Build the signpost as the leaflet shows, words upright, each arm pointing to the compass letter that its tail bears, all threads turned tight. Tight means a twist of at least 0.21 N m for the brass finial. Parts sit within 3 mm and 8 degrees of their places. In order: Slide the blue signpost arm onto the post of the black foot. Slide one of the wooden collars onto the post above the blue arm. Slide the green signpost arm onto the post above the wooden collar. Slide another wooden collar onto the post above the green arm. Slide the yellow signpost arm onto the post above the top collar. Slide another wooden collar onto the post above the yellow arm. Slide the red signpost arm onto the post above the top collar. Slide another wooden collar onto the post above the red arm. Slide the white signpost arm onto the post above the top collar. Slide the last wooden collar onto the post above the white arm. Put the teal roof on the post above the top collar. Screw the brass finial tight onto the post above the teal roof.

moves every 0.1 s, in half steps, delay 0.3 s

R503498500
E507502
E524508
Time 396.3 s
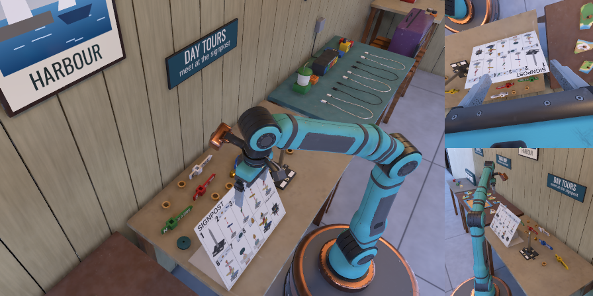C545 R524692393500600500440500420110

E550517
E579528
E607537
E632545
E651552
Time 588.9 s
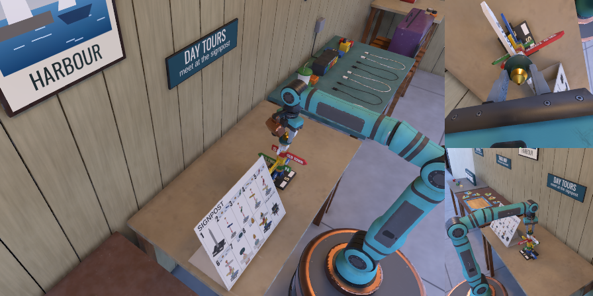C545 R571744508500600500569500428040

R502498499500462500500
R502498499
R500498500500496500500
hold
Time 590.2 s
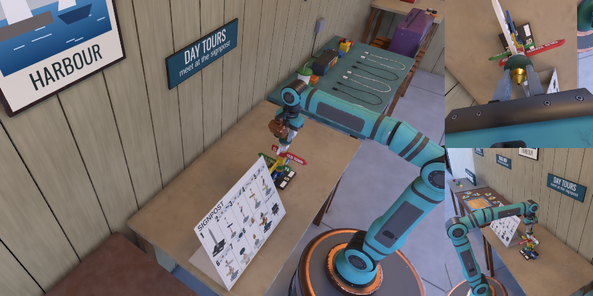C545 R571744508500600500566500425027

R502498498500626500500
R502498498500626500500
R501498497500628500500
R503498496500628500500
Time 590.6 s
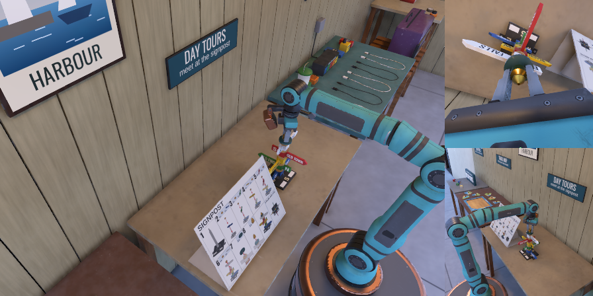C545 R571744508500600500490500401027

R502498496500628500500
R501498496500624500500
R502498496500610500500
R501498496500594500500
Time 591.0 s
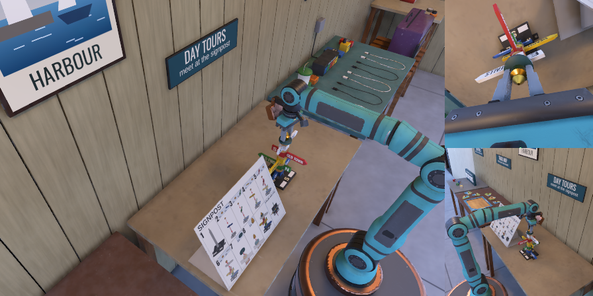C545 R571744508500600500420500440027

R500498496500582500500
R500498496500578500500
R499498496500578500500
R499498496500578500500
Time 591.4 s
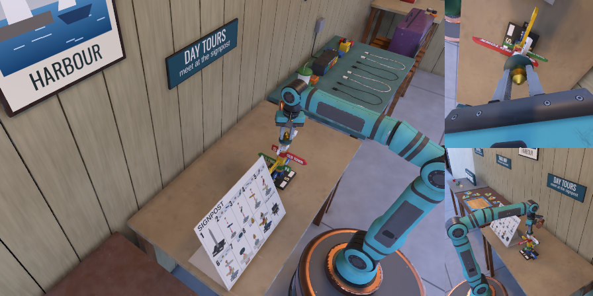C545 R571744508500600500400500507027

R501498497500578500500
R502498499500574500500
R502498499500552500500
hold
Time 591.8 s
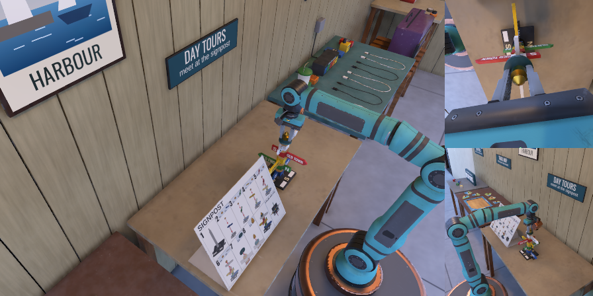C545 R571744508500600500416500554028

hold
hold
R501498498500502500523
hold
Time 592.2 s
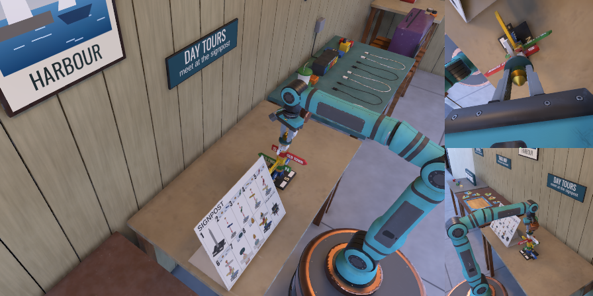C545 R571744508500600500439500579027

hold
hold
hold
hold
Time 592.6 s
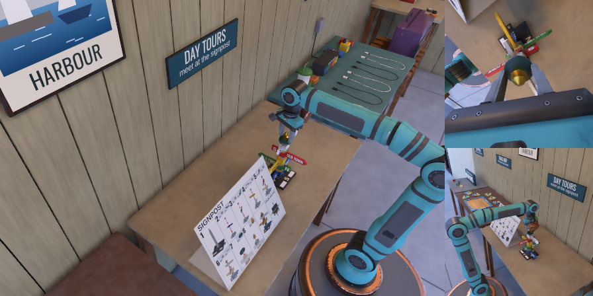C545 R571744508500600500439500579050

R503470500
R504444498500498500500
R509426494502486497500
R516428489506474495500
R525442484510460490500
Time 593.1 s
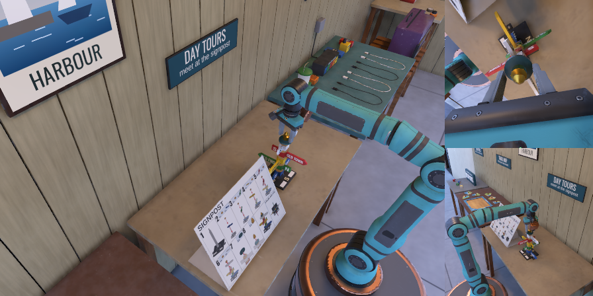C545 R571742508500600500439500580050

R533460481513450488500
R538480476516442487500
R541494474520436489500
R543502471520432491500
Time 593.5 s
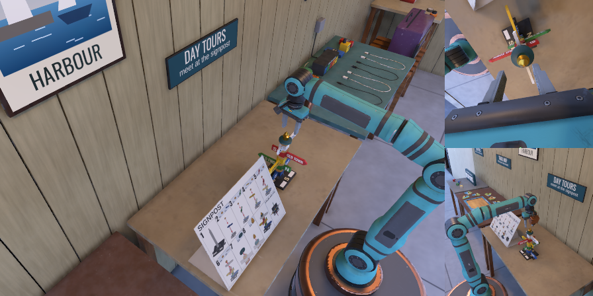C545 R574730506504600505426500567050

R541506471523432492500
R540510471524432495500
R540512471524434498500
R538512470522434501500
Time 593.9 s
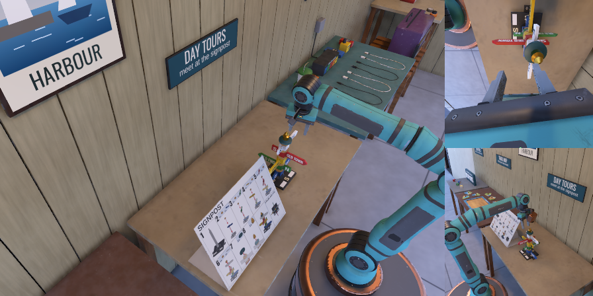C545 R581729501506598519405500531050

R537512470522434503500
R536514470522432505500
R536514468523432508500
R533512466522434510500
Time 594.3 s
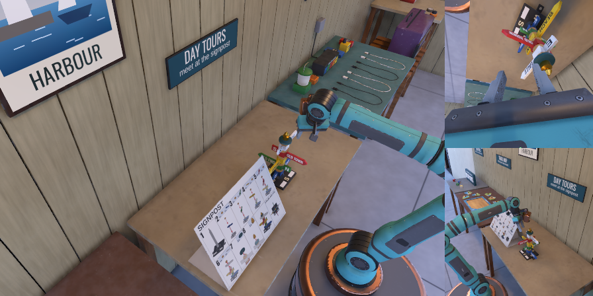C545 R588731496496594534401500488050

R532512465519436512500
R526510469517444511500
R523508474512452511500
R517506480508464509500
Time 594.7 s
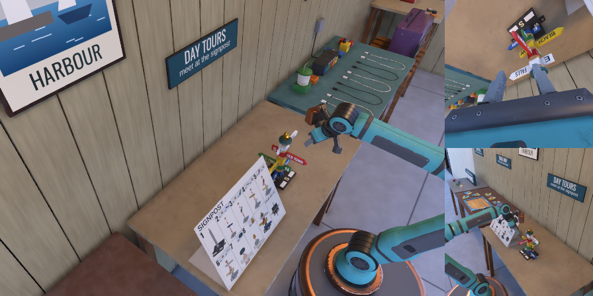C545 R594734490475588541415500448050

R511504486504476507500
R505502493504488504500
R502500499
hold
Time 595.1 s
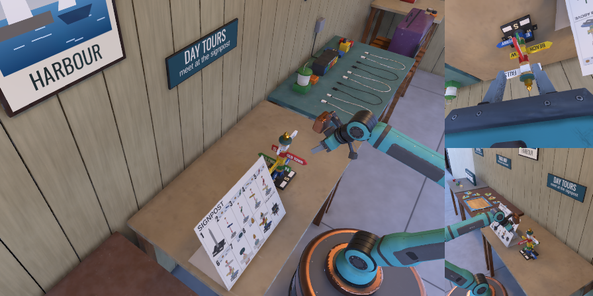C545 R598736486458583537433500425050

hold
hold
hold
R498502501
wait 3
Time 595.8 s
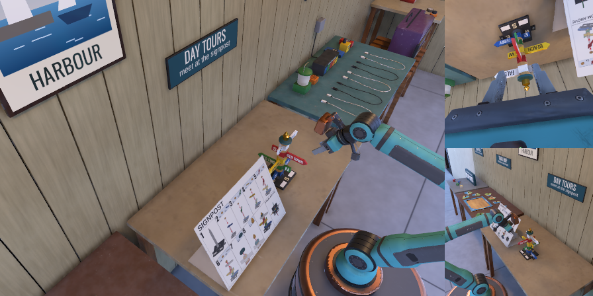C545 R599736485456582537436500423050

hold
hold
hold
hold
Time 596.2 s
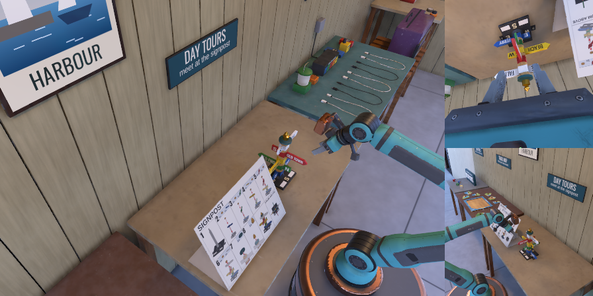C545 R598737485456582537436500423050

hold
hold
hold
hold
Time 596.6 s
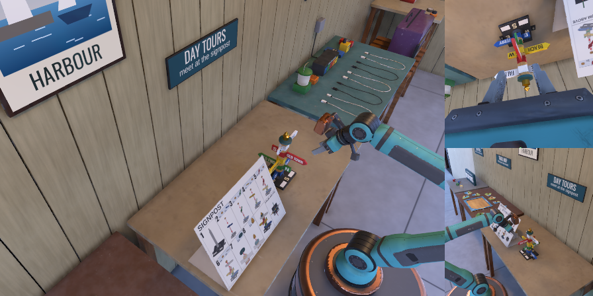C545 R598737485456582537436500423050

hold
hold
hold
hold
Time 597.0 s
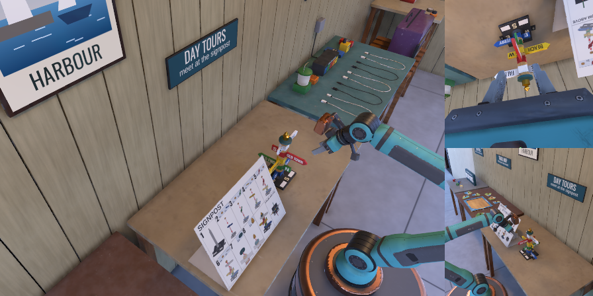C545 R598737485456582537436500423050

done
